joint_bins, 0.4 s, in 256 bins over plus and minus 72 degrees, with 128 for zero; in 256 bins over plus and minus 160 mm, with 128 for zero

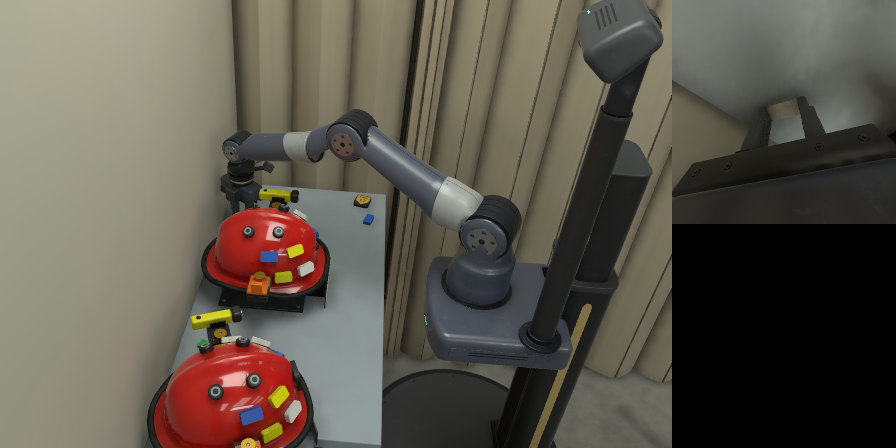R joints 24 75 32 0 72 -81, 660 -270 15, 1 0 -100, -84 55 -1, 37. Torso joints 495. Base. Camera 362 1166 1125, 2 -79 -61, -100 -7 5

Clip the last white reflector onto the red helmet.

129 125 129 131 130 125 0 128 128 128 128
